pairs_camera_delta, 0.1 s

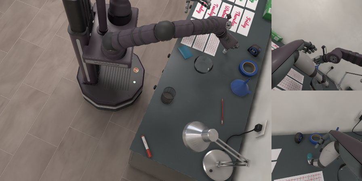R 585 -294 1546, 34 3 94, 65 72 -26, 23, tips 15 15 139, 15 70 140, 6 35 80, -9 32 70, -22 32 63. L 367 -489 1490, 15 92 -35, -96 22 17, 114, tips 15 24 137, 21 -109 141, 4 -109 141, -13 -110 136, -28 -111 118. Camera 2271, 6 -38 -92

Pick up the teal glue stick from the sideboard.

R: position x=+8 y=-3 z=+14 rotation rx=-0.3 ry=-1.8 rz=-1.6 grip=-1 thumb thumb_x=+0 thumb_y=+0 thumb_z=+0 index index_x=+0 index_y=+0 index_z=+0 middle middle_x=+0 middle_y=+0 middle_z=+0 ring ring_x=+0 ring_y=+0 ring_z=+0 little little_x=+0 little_y=+0 little_z=+0 | L: position x=+0 y=+0 z=+0 rotation rx=+0.0 ry=+0.1 rz=+0.0
